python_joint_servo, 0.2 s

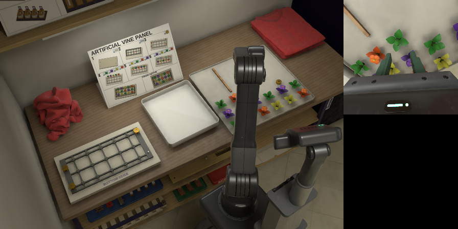R joints 38 41 76 0 63 -1, 449 -382 79, 0 0 -100, -60 -80 0, 42. Torso joints 411. Base. Camera -438 561 1520, 53 -30 -79, -55 -84 -5
arm.servo_j([0.655, 0.708, 1.334, -0.001, 1.102, -0.018])
arm.gripper.move(0.042)
torso.move(0.411)
base.move(0.000, 0.000, 0.000)

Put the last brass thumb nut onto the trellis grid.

arm.servo_j([0.734, 0.779, 1.202, 0.004, 1.157, -0.029])
